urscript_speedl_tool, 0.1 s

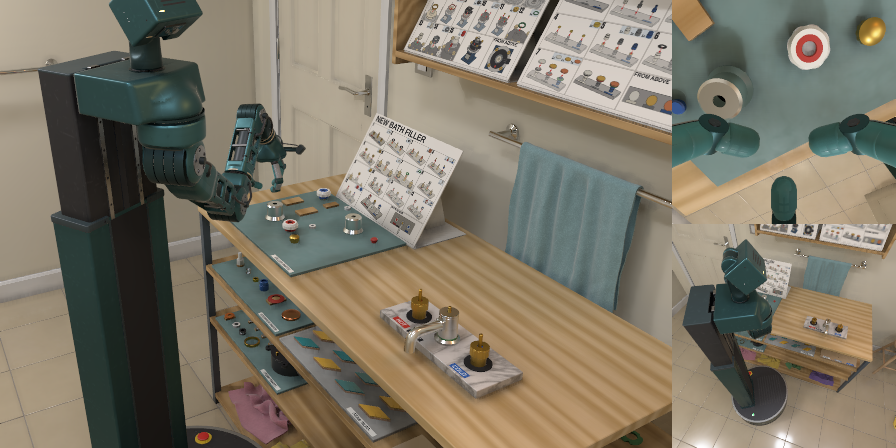R -180 768 1869, 0 100 0, -50 0 -87, 38, tips 0 -27 136, 24 14 137, -23 13 137. Base. Camera 899, 1 42 91, 100 -1 0

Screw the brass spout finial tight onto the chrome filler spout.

speedl(in_tool([0.000, 0.000, 0.000, 0.00, 0.00, 0.00]), a=5)
rq_move(190)
set_thumb([0.000, 0.000, 0.000])
set_index([0.000, 0.000, 0.000])
set_middle([0.000, 0.000, 0.000])
set_base([0.000, 0.000, -0.01])
